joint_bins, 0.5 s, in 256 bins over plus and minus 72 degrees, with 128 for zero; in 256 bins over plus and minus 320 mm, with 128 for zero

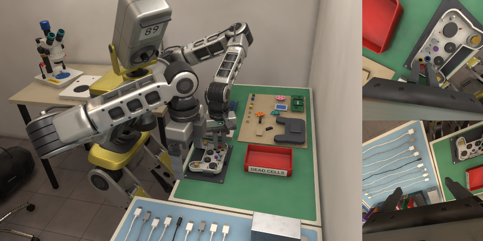R joints 158 60 -131 105 -56 103 -143, 354 -317 247, 0 0 -100, 0 100 0, 110. L joints 113 15 -108 115 -74 71 30, 325 7 41, 0 0 -100, -90 -44 0, 15. Torso joints 278. Base. Camera 607 -848 738, -37 75 -54, 92 39 -9

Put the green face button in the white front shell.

128 128 128 128 128 128 128 255 134 134 134 129 135 135 124 36 128 128 128 128
